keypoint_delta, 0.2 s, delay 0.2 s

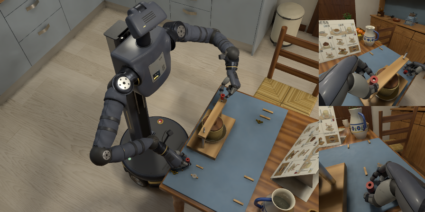R 31 1500 775, 60 75 28, 42 0 -91, 20, tips 15 22 124, 15 72 126, 6 43 74, -10 40 66, -21 39 59. L 234 1294 1034, -54 75 -39, -57 1 82, 7, tips 15 -31 124, 15 -62 125, 7 -45 63, -10 -42 56, -22 -41 51. Base. Camera 2295, -6 79 60, 100 8 0

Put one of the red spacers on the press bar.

R500500500498500504501500496t500500500i500500500m500500500r500500500l500500499 L500526500504499494495499506t501488496i502512496m500500500r500500500l501500500
